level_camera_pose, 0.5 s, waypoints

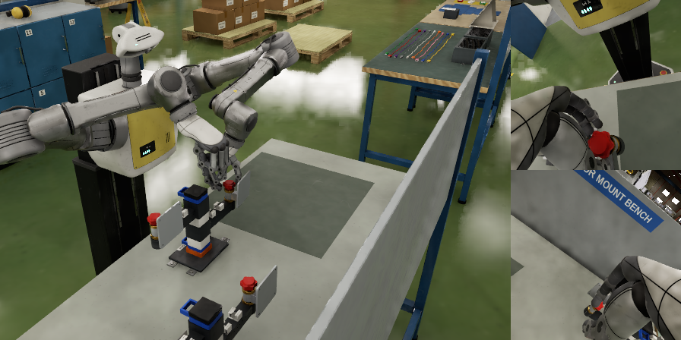R -97 583 1005, 0 100 0, 86 0 -51, 11, tips 15 32 134, 17 70 135, 7 47 80, -11 44 71. L -77 782 1286, 29 96 1, 96 -29 1, 45, tips 14 -20 134, 26 -81 135, 7 -81 135, -11 -44 71. Base. Camera 940, 1 50 87, 100 -1 0
R476646501500600500586500449011t500500500i500500500m500500500r500500500 L481695571529596501596471501045t500500500i500500500m500500500r500500500 B500500500

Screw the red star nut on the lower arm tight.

R476646501500600500586500450010t500499500i500499500m500499500 L481695571511598516551480584045m500499500
